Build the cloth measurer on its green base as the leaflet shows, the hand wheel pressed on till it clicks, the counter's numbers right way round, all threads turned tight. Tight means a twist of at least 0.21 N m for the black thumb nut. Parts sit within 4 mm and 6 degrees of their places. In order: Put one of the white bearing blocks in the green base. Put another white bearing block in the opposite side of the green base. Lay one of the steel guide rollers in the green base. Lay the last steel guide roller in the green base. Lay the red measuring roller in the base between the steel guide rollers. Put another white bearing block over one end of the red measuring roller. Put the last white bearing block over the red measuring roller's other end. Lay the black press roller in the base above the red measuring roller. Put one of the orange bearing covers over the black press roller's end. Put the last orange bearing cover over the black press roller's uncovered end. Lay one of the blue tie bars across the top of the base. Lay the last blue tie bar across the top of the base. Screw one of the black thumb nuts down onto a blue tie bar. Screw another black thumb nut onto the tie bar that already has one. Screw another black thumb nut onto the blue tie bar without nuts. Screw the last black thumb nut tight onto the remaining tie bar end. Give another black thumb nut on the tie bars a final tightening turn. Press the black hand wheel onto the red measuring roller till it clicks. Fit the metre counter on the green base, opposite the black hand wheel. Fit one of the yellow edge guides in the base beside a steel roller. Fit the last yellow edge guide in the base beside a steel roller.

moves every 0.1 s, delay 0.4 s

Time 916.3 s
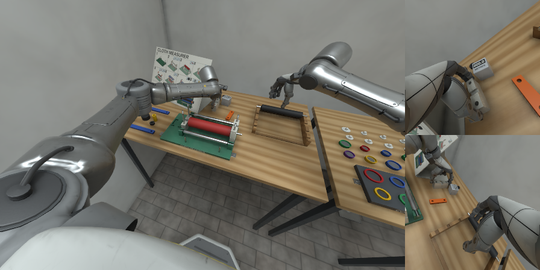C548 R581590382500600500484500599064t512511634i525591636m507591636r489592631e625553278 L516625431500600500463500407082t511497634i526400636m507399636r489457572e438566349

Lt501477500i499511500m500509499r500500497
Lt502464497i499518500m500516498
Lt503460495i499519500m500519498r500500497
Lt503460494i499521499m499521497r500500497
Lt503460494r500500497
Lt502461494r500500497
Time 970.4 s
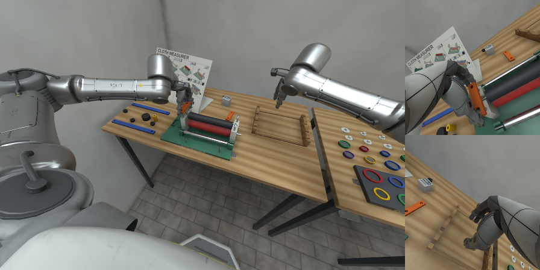C548 R581590382500600500536500593050t513518634i525584635m506584635r489584631e620553283 L475598385502600501469501405079t509508634i526413635m506412635r489453560e382549328

L500501499499500500500t498471503
L500501499498500500500t498471503
Lt498471503
L501502498t498471502
Lt498471502
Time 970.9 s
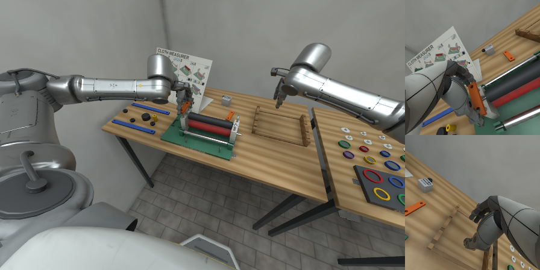C548 R581590382500600500536500593050t513518634i525584635m506584635r489584631e620553283 L475598385502600500469501405079t509507634i526413636m507412635r489453560e382549329

L501502498t498471502
Lt498472503
L501503499t498472503
Lt498471503
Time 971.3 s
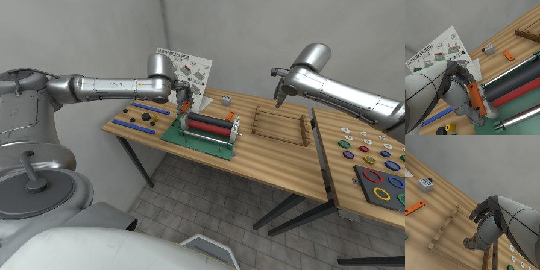C548 R581590382500600500536500593050t513518634i525584635m506584635r489584631e620553283 L475598385502600500469500405079t509507634i526413636m507412635r489453560e382549329

L500503499t498471503
L500505499t498471503
L500508499t498471503
L500510498t498471503
L500512498t498470503
L500499500500500500500t501467503m500513497
L500498500t501467503
